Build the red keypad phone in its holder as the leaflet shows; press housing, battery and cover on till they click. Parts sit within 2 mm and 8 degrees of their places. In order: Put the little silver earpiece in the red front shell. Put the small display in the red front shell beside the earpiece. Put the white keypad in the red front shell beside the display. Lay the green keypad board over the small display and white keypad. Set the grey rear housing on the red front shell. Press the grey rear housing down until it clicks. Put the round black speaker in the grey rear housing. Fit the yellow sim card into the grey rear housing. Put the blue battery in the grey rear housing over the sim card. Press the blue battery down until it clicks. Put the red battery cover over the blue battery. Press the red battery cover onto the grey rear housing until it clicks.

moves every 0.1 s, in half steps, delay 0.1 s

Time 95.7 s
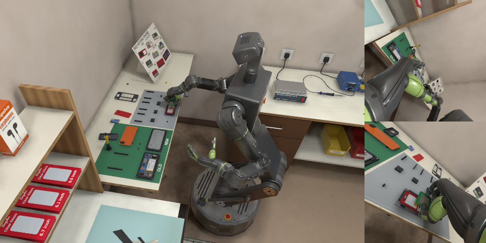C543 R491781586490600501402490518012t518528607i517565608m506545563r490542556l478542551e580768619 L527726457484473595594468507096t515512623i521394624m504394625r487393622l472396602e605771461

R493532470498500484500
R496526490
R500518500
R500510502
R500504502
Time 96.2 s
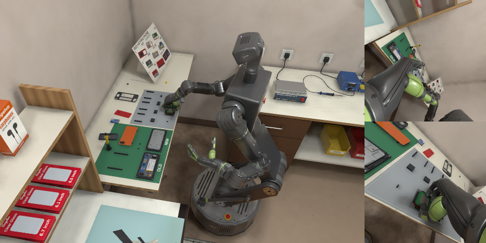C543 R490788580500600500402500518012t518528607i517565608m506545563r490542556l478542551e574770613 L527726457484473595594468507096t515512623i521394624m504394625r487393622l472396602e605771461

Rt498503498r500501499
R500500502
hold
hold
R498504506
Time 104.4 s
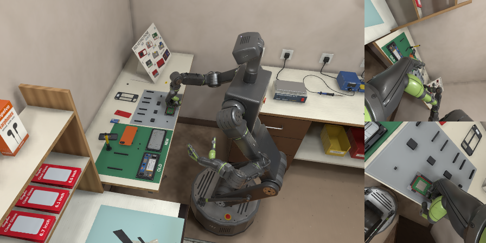C543 R500788587548587490415549518005t517533607i518562608m506543574r490540566l479539560e562756620 L527726457484473595594468507096t515512623i521394624m504394625r487393622l472396602e604771461

R497480518505500530500i500499499
R497480518507500532500
R498482514505500526500i500498499
R498488508503500518500i500499499
R498494506502500510500
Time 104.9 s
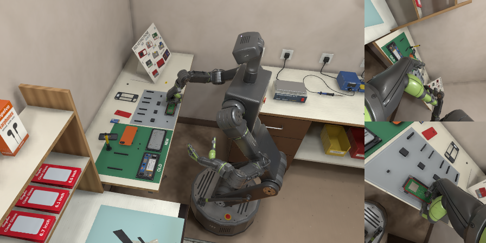C543 R498783591525597495405525520005t517532607i518563609m506543574r490540566l479539560e570756626 L527726457484473595595468507096t515512623i521394624m504394625r487393622l472396602e604770461

R498498504502500504500
R498498502500500502500
hold
hold
hold
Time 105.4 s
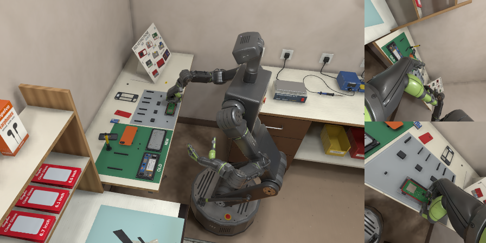C543 R497783592520598496404520520005t517532607i518562608m506543574r490540566l479539560e572756627 L527726457484473595595468507096t515512623i521394624m504394625r487393622l472396602e604770461

R500500492498500486500
R500502484495500472500
R499510480493500466500
R501520478493500466500
R500520484495500474500
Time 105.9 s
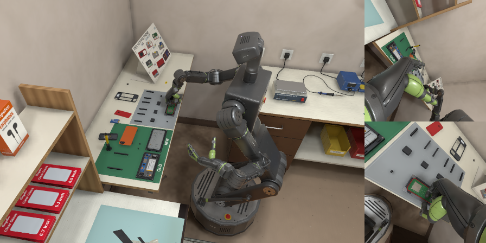C543 R498785587542590491412543519005t517532607i518562608m506543574r490540566l479539560e563754622 L527726457484473595594468507096t515512623i521394624m504394625r487393622l472396602e604770461

R500516490496500484500
R500514496
R502512500
R502508502
R502508502
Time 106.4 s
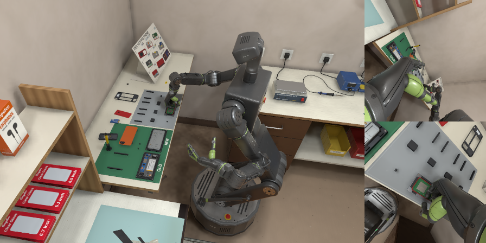C543 R498788586548587490415549518005t517532607i518561607m506543574r490540566l479539560e561755620 L527726457484473595594468507096t515512623i521394624m504394625r487393622l472396602e604770461

R506508500
R510508500i500501501
R510508502
R506508506
R502508504i499503502
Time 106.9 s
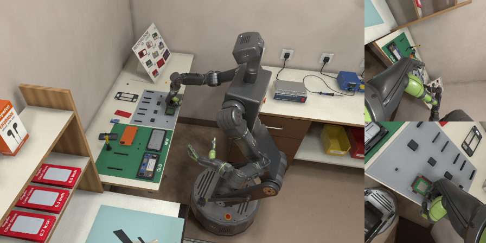C543 R499788586548587490415549518004t517533607i518560607m506543574r490540566l479539560e562755620 L527726457484473595595468507096t515512623i521394624m504394625r487393622l472396602e604770461

R498506500
R500506498
R506506496i499505503
R508506498
R508508502498500496500
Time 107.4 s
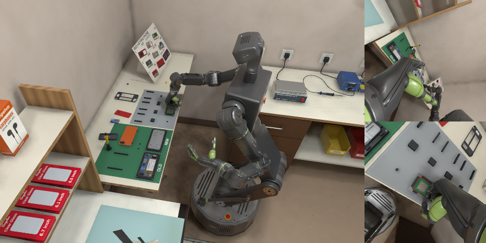C543 R499788585548587490415549519004t517533607i518561608m506543574r490540566l479539560e562755620 L527726457484473595595468507096t515512623i521394624m504394625r487393622l472396602e604770461

hold
R506508502
R506506502
R506502504500500498500
R504494508502500508500
R500488514505500520500
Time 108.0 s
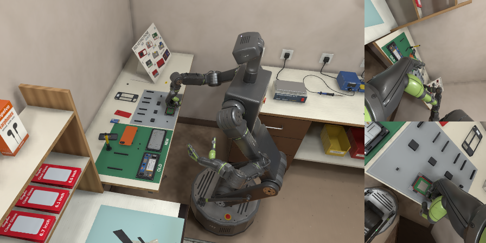C543 R500788585548587490415549518005t517533607i518562609m506543574r490540566l479539560e562755620 L527726457484473595595468507096t515512623i521394624m504394625r487393622l472396602e604770461

R495480518507500530500i500499499
R495478520507500534500i500498498
R498482516505500528500
R500488510503500518500
R498494504502500510500i500499500
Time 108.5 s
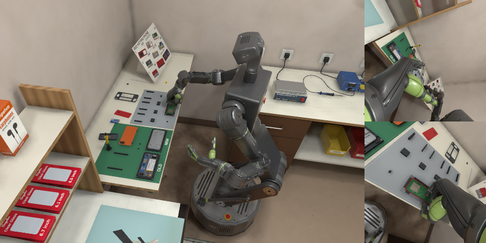C543 R498784590524597495405525520005t517532607i518563608m506543574r490540566l479539560e570757626 L527726457484473595595468507096t515512623i521394624m504394625r487393622l472396602e604770461

R498498502
hold
R500498502500500500500
hold
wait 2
R500496500500500504500t499488500i499512500
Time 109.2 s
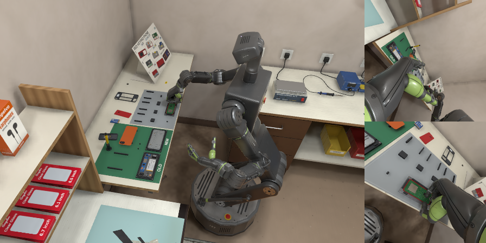C543 R498783591520598496404520521005t517533607i518562608m506543574r490540566l479539560e572757627 L527726457484473595595468507096t515512623i521394624m504394625r487393622l472396602e604770461

R502488500502500508500t498484501i498516499
R504478500504500514500t499486500
R504470500505500520500t499493500
R504470500505500522500
R502476498503500520500
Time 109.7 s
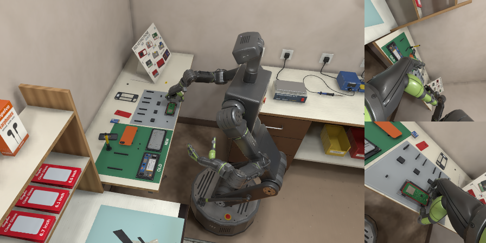C543 R498778591507600499402507521029t516517607i516578607m506543574r490540566l479539560e575757628 L527726457484473595595468507096t515512623i521394624m504394625r487393622l472396602e604770461

R500486500
R500496502500500502500
hold
R500500500
B501500501
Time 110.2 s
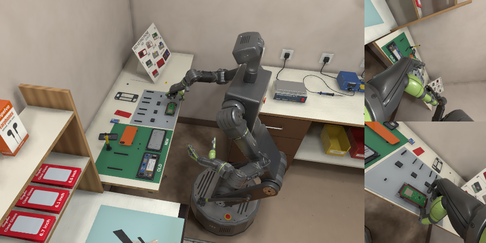C543 R498775591500600500402500521029t516516607i516578607m506543574r490540566l479539560e577758629 L527726457484473595595468507096t515512623i521394624m504394625r487393622l472396602e604770461

B505501507
B513504520
B522507535
B531510548
B538512557
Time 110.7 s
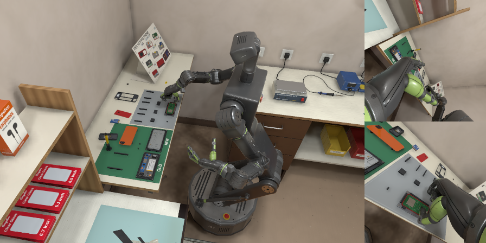C543 R486775584500600500401500513029t515516607i516578607m506543574r490540566l479539560e565758629 L526726454477473593594468514096t515512623i521394624m504394625r487393622l472396602e602770463

B543514565
B545516570
B546516572
B545516571
B543515567
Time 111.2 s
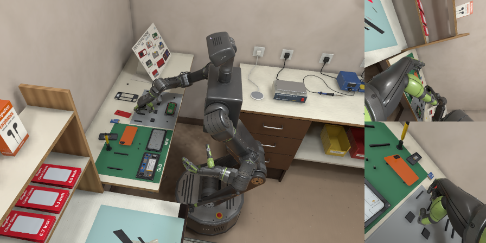C543 R447776556500600500401500487029t515516607i516578607m506543574r490540566l479539560e515758621 L519726440453473584587468538096t515512623i521394624m504394625r487393622l472396602e592770469

B538513559
B532510549
B524508538
B516505525
B507502510
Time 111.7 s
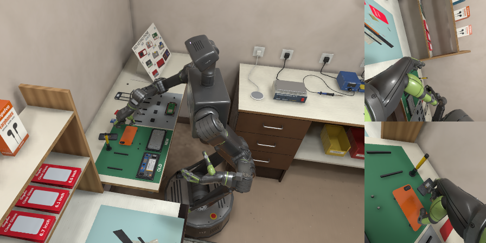C543 R423776528500600500405501468029t515516607i516578607m506543574r490540566l479539560e472758602 L517726429437473573577468554096t515512623i521394624m504394625r487393622l472396602e582770472

hold
hold
hold
hold
hold
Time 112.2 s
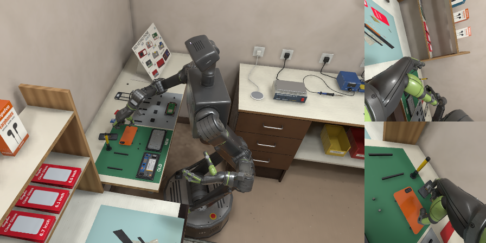C543 R424775528500600500405500468029t515516607i516578607m506543574r490540566l479539560e472758602 L518726429437473573578468555096t515512623i521394624m504394625r487393622l472396602e582770472

hold
hold
hold
R494482500500492500500
R486468502500482498500
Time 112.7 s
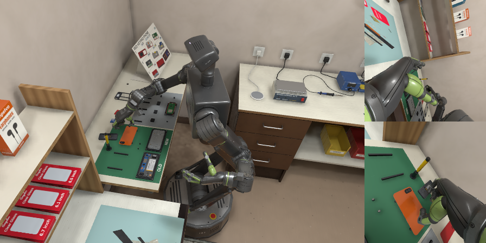C543 R424775528500600500406500467029t515516607i516578607m506543574r490540566l479539560e472758602 L518726429437473573578468555096t515512623i521394624m504394625r487393622l472396602e582770472

R470474501500462496500
R456486501498440494500
R446492502496428494500
R442496502496424494500
R442498500496424494500
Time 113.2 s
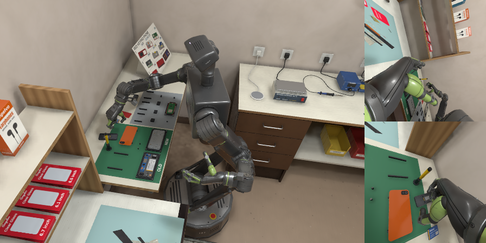C543 R413770528505600501433504426029t515516607i516578607m506543574r490540566l479539560e467750604 L517726429437473573577468555096t515512623i521394624m504394625r487393622l472396602e582770472

R444502498494424494500
R446518500492428496500
R452536501494438498500
R470552501496458498500
R486558502498478500500
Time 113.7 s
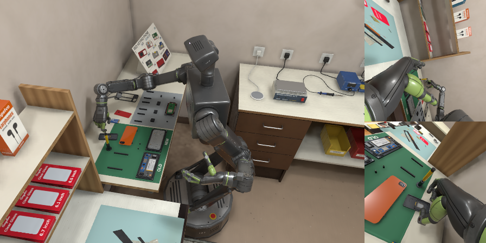C543 R400776528510599500492501400029t515516607i516578607m506543574r490540566l479539560e456741592 L517726429437473573577468555096t515512623i521394624m504394625r487393622l472396602e582770472

R496550504
R500532504
R500516502500500500500
R500508500
R500504500
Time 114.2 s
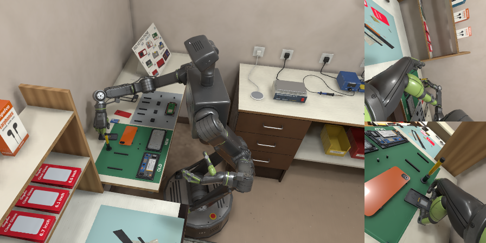C543 R399786528511599500498500400029t515516607i516578607m506543574r490540566l479539560e456743587 L517726429437473573577468555096t515512623i521394624m504394625r487393622l472396602e582770472

hold
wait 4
R502498500
hold
hold
hold
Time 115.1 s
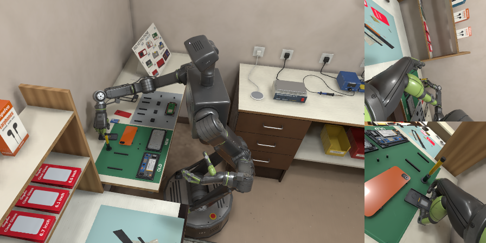C543 R399786528510599500498500400029t515516607i516578607m506543574r490540566l479539560e456743587 L517726429437473573577468555096t515512623i521394624m504394625r487393622l472396602e582770472

R498510494
R496522490
R500528492
R502524498
R502516500
R500508500
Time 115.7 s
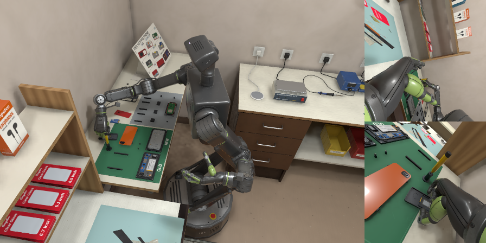C543 R399792526511599500498500400029t515516607i516578607m506543574r490540566l479539560e456745584 L517726429437473573577468555096t515512623i521394624m504394625r487393622l472396602e582770472

R500504500
hold
hold
hold
R500496502
R500494502500502502500
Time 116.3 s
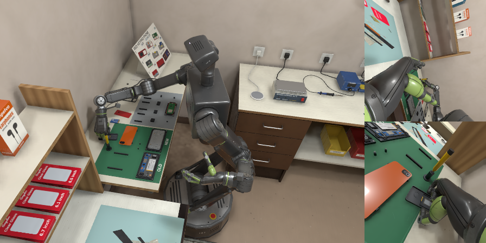C543 R399793526511599500498500400029t515516607i516578607m506543574r490540566l479539560e457745584 L517726429437473573577468555096t515512623i521394624m504394625r487393622l472396602e582770472

hold
hold
hold
Rt501506499i500495500
hold
hold
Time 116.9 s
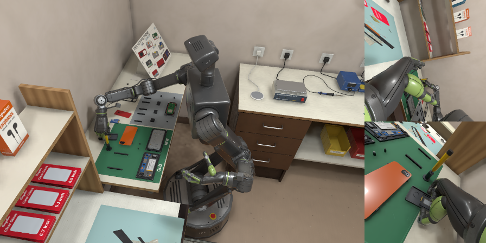C543 R399792526510600500497500400028t516517607i516577607m506543574r490540566l479539560e457746585 L517726429437473573577468555096t515512623i521394624m504394625r487393622l472396602e582770472

Rt500501500i500499500
Rt500504499i501495499m500500498r500500498l500500498
Rt500507498i501492498m500500497r500500497l501500497
Rm500500497
Rt500508498m500500497r500500497l501501497
Ri501491497m500500497r500500497
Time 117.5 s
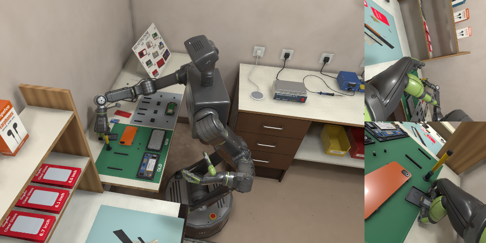C543 R399792526510600500497500400026t516519607i516575608m506543571r490540563l479539557e457746585 L517726429437473573577468555096t515512623i521394624m504394625r487393622l472396602e582770472

Rm500500497l500500498
Rt501508498m500500497r500500497l500500498
R500496500
R500488500m500500497r500501497l500501498
R502474504500502502500
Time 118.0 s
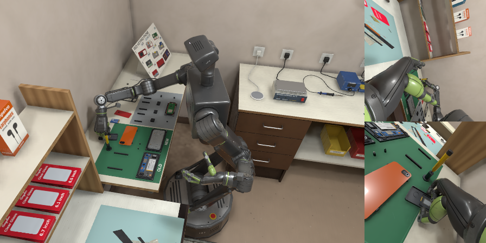C543 R399792526510600500497500400026t517519607i516575608m506543566r491540559l479540553e457745585 L517726429437473573577468555096t515512623i521394624m504394625r487393622l472396602e582770472

R502460510500504504500
R505456524500508512500m500501498r499501498l500501499
R509458542499518526500
R512466560497526536500
R514474570493528540500
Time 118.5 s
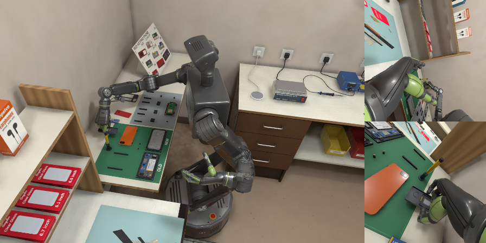C543 R399782533495600499486499401026t517519607i516575608m506544563r490542556l478541552e461746596 L517726429437473573577468554096t515512623i521394624m504394625r487393622l472396602e582770472

R514482572491528542500
R514486570489528542500
R512488566487526540500
R510488562485524538500
R508490552487520532500
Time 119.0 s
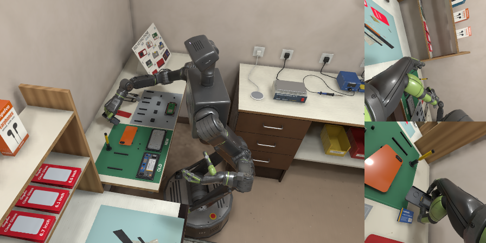C543 R401777555453588496463476410026t517519607i516575608m506544563r490542556l478541551e488753625 L518726429437473573578468555096t515512623i521394624m504394625r487393622l472396602e582770472

R507492536491514524500
R501496520496508514500
hold
hold
hold
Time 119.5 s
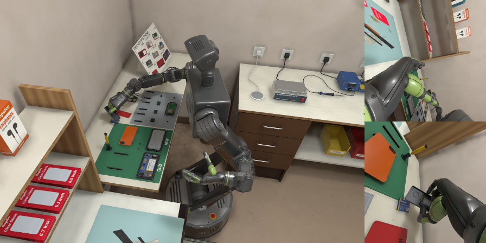C543 R401775560443582496460468414026t517519607i516575608m506544563r490542556l478541551e496753629 L518726429437473573578468555096t515512623i521394624m504394625r487393622l472396602e582770472

hold
hold
hold
R498500498
Rt499508498m500501500r500501499l500501499
R498500498
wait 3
